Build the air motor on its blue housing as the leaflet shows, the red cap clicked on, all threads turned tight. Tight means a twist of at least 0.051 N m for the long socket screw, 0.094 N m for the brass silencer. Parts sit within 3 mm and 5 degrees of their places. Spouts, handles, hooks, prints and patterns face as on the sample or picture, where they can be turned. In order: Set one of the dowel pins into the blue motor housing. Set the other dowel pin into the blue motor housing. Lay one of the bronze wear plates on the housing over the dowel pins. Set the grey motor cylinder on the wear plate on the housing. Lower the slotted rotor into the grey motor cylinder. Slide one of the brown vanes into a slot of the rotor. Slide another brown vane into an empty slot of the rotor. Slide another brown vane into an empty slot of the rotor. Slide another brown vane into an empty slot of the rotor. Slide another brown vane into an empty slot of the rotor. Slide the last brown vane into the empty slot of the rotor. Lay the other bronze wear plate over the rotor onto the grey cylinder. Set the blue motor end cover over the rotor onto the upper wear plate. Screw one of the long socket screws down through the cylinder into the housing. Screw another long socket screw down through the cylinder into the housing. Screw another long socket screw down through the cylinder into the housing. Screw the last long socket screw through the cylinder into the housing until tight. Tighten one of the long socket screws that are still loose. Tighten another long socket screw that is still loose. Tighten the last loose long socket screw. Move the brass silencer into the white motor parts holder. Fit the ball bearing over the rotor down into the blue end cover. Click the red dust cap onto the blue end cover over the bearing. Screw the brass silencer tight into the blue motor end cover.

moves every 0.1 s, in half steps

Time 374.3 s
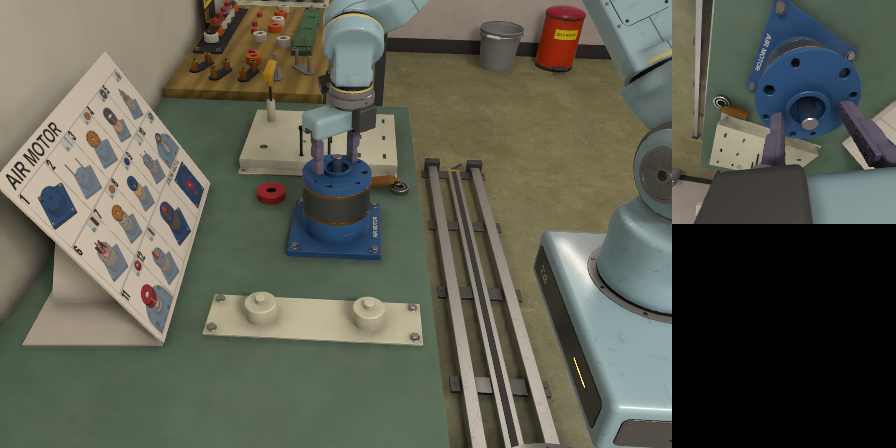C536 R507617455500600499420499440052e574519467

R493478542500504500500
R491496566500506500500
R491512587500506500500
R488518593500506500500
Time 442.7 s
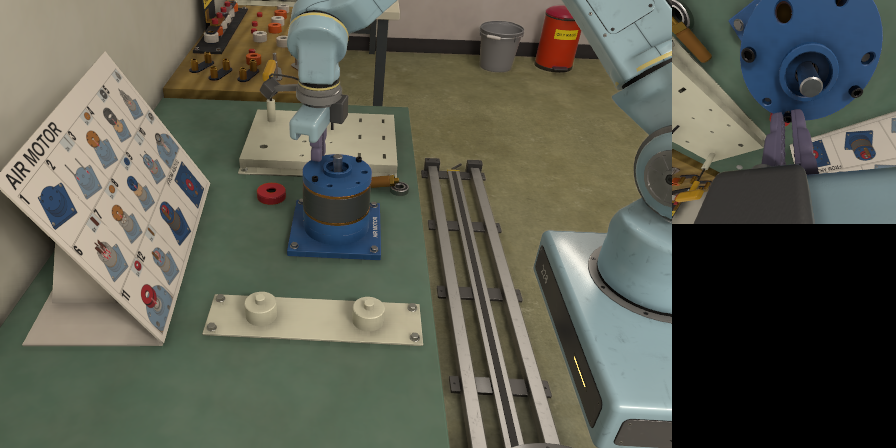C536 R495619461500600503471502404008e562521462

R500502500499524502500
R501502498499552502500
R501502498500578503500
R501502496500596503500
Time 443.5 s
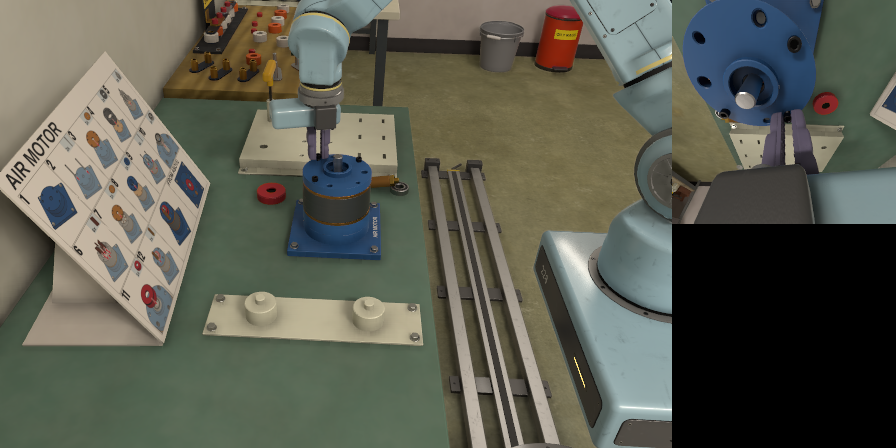C536 R496619460500600502401500489008e559516454

R498502496500610503500
R498502496500610503500
R495502496502612501500
R495502496502614501500
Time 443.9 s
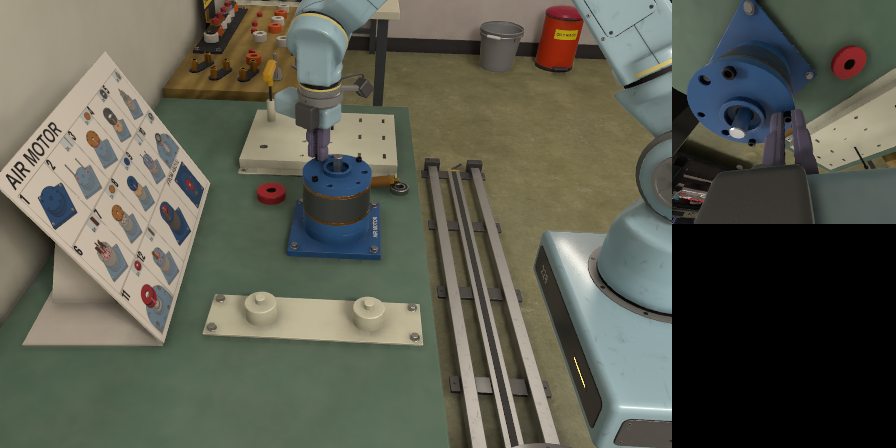C536 R495619459500600502425499567008e555514447

R494502498502616504500
R494502498502614504500
R496502499500614503500
R494502500500616503500e482500472
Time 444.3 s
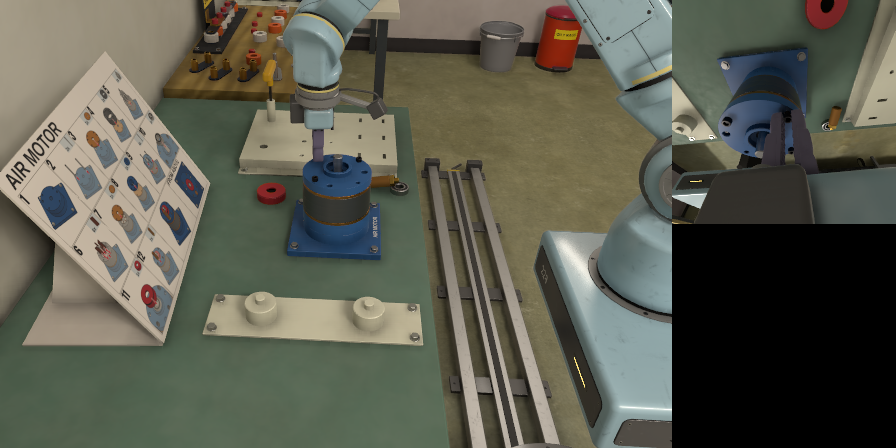C536 R494619459499600502504498600008e551512439

R494502500500616503500
R496502502500614503500
R496502502500616503500
R497502503500616503500
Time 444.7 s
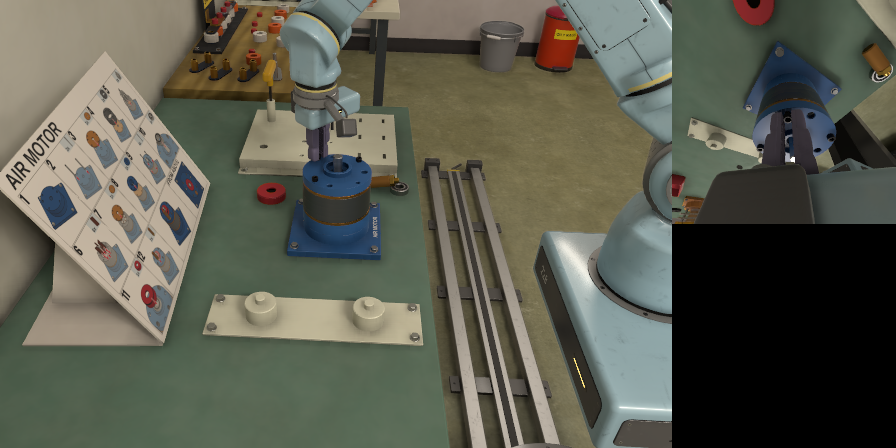C536 R494619459500600503580499559008e547512431

R497502503499614504500
R497502503499616504500
R500502503500616503500
R500502503500614503500
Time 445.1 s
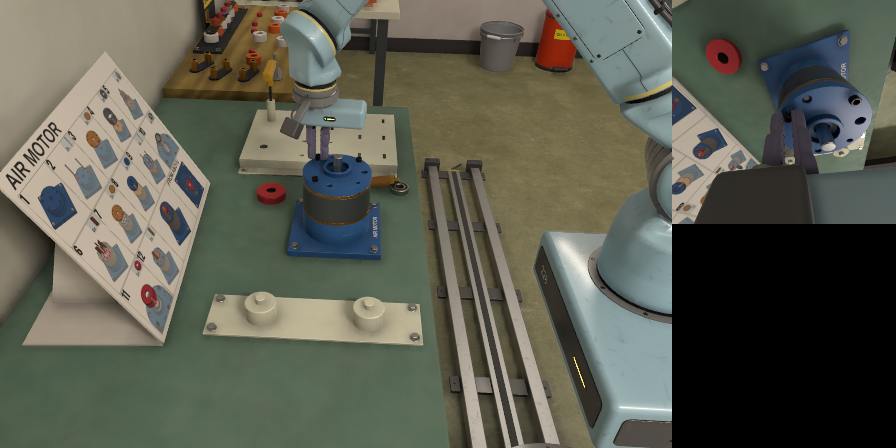C536 R493619460500600503597501476008e542513423

R500504503499616504500
R502504501499616504500
R502504501500616503500
R503504500500616503500
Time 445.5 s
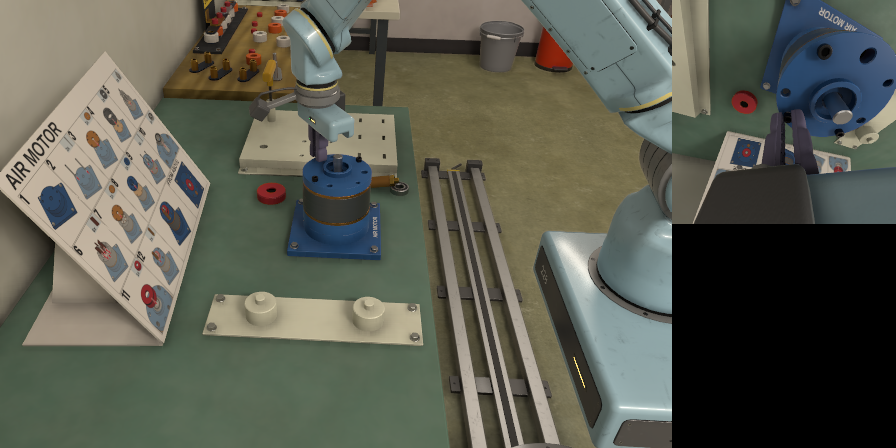C536 R494619461500600502543502410008e537516414

R503504500500616503500e479514463
R503504500500614503500
R503504497502614504500
R503504497502614504500
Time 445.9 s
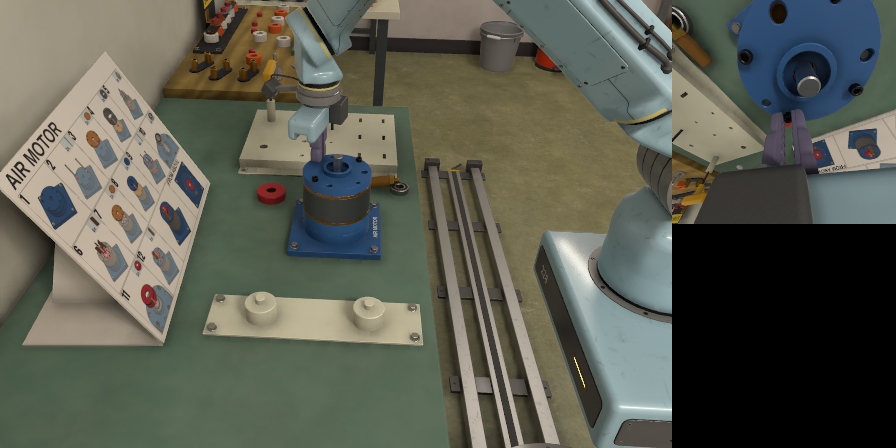C536 R495620461500600502457502410008e532520405

R501504496500604503500
R500504497500580503500
R500504497500554503510
R498504499500524500506
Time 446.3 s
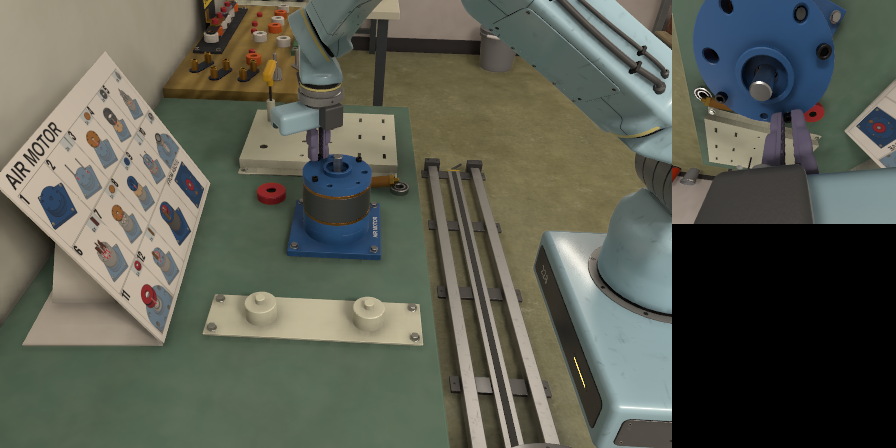C536 R495620460500600502412501452008e527525398

R498502499500506500500
hold
hold
hold
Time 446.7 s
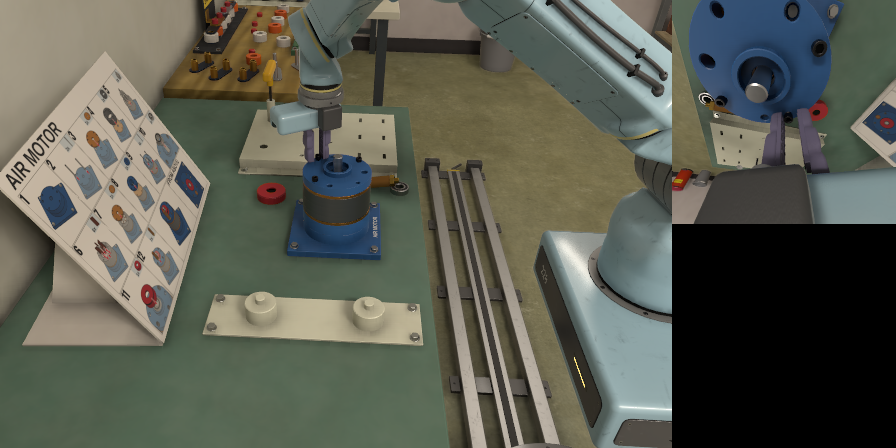C536 R495620460500600503411501455014e527525398

R500500500497474500500
R500500503494444500500
R499500504494416500500
R496500505497394500500e526472552
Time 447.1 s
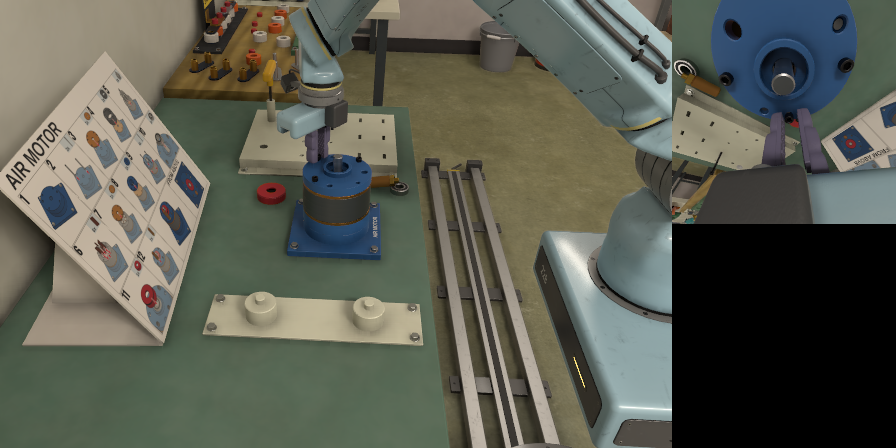C536 R495620461499600500442499419014e530522404

R495500503500384500500
R495498503500384500500
R492498501500384500500
R493498499500384500500
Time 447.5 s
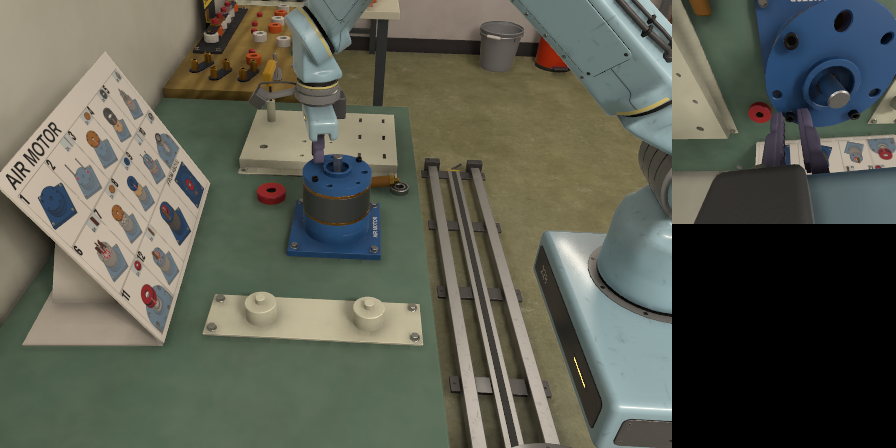C536 R494620461499600500527500404014e535517413

R494500498500384500500
R494500498500384500500
R495500496500384500500e524490542
R497500495500386500500
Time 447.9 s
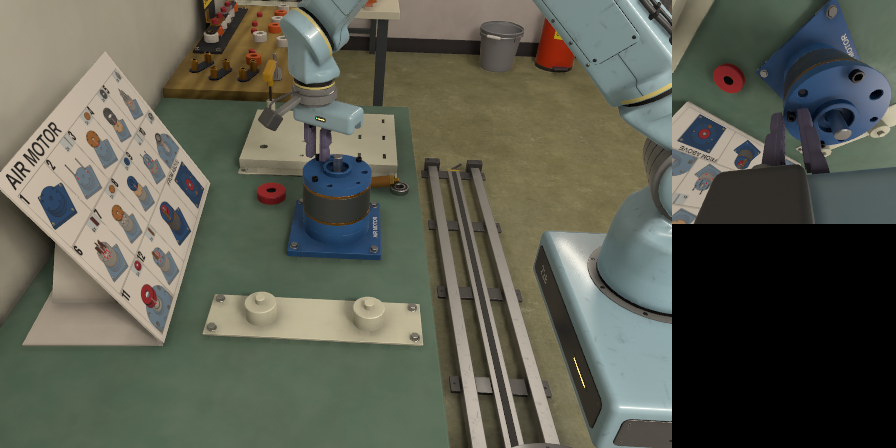C536 R493620460499600500592501460014e541514422

R498500493500386500500
R499498492500386500500
R502498491501386498500
R502500494500384500500
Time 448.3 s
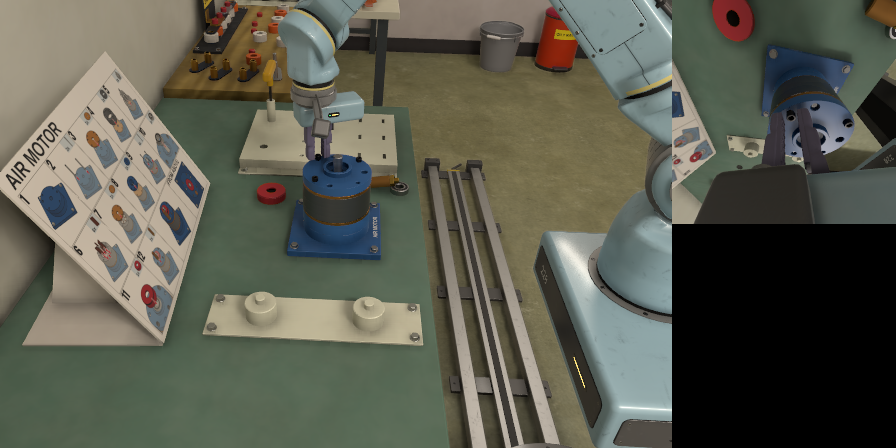C536 R493619459499600500589501546014e545513430

R502502494500386500500
R507502495500386500500
R507500495500384500500
R507500498500384500500e526500541
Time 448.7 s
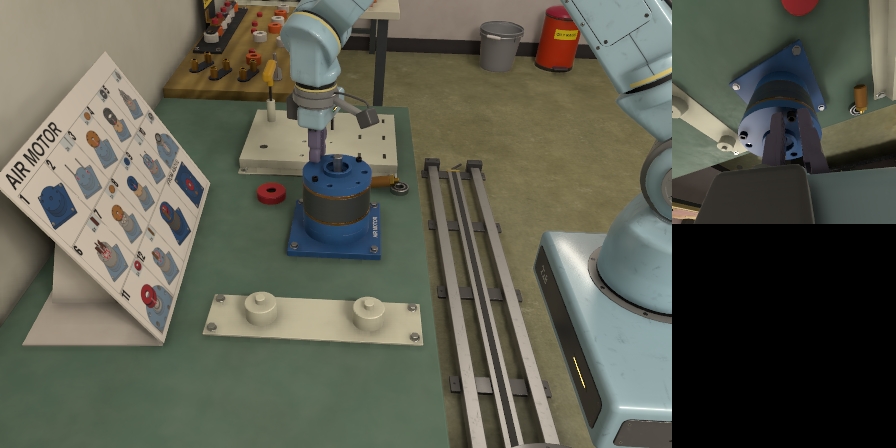C536 R494619458500600500522501598014e550512437

R508500499500384500500
R509500502500384500500
R506500502500384500500
R505500504500386500500
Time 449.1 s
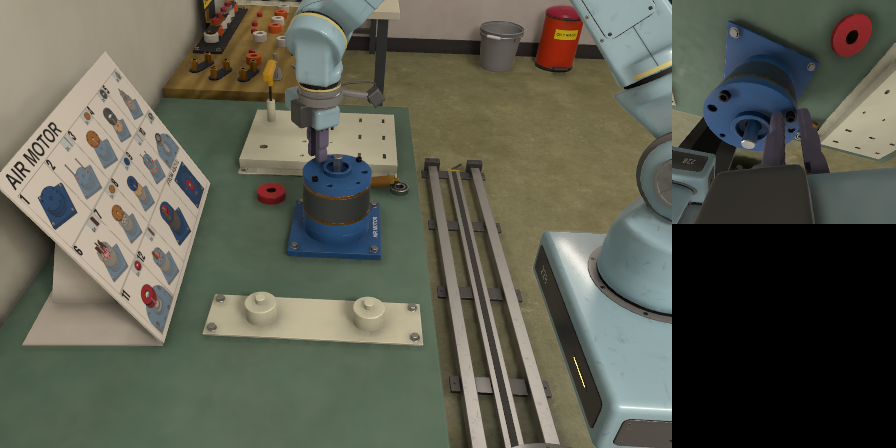C536 R495619458500600500437500578014e555513445

R506500505500386500500
R505500507500392500500
R502502507499394502500
R500500506499396502500
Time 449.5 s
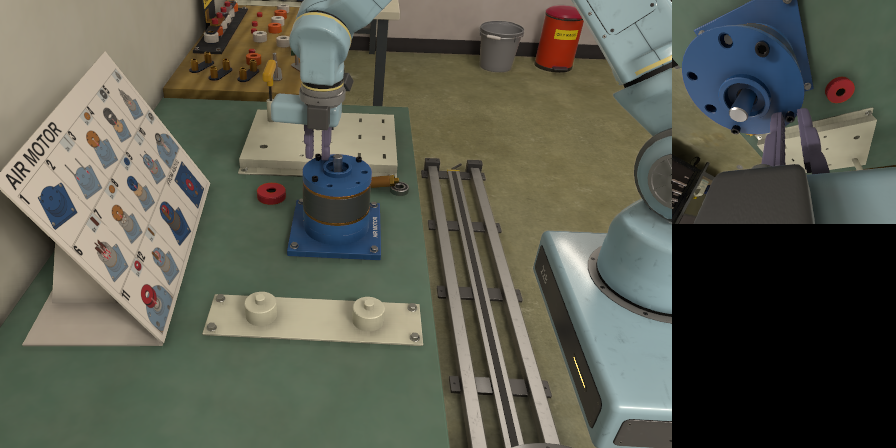C536 R496619460499600500400499506014e559516453

R500500506500396500500
R498500506500394500500
R496500507500394500500e514524539
R496502505498396499500e523540559
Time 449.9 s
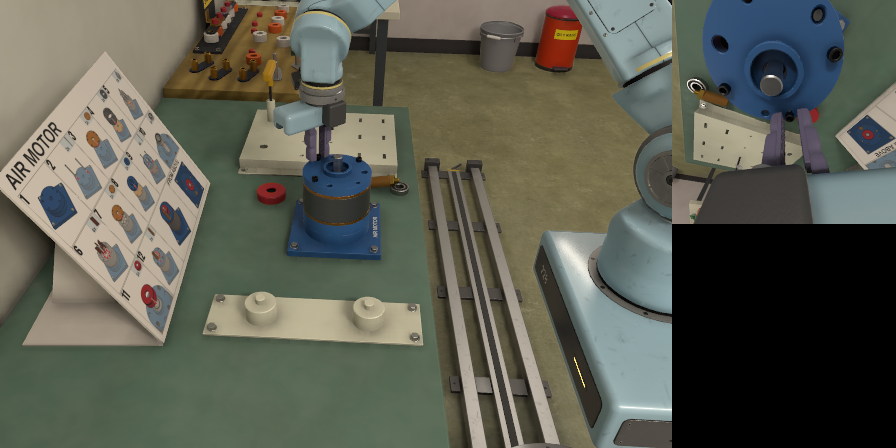C536 R496619461499600500427499431014e562520460

R496502502500404500500e526556570
R494500500500424500500e519544548
R496498499500446500486
R497500497500474500500
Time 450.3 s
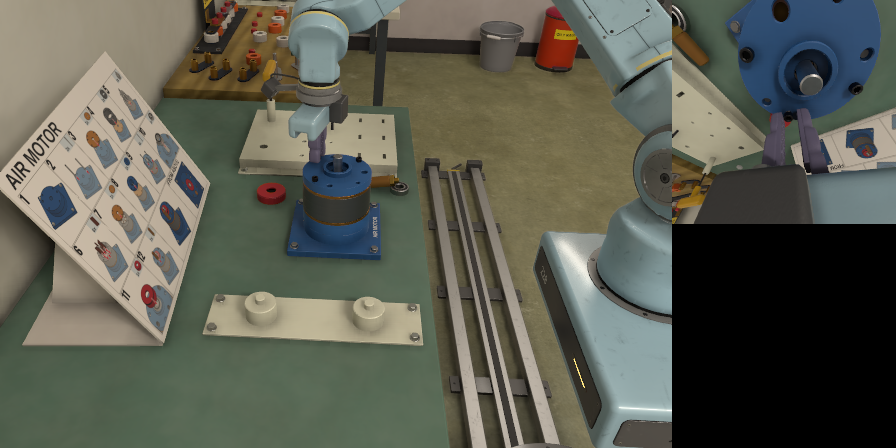C536 R495619461499600500470499404011e566528471

hold
R498500499500500500500
hold
hold
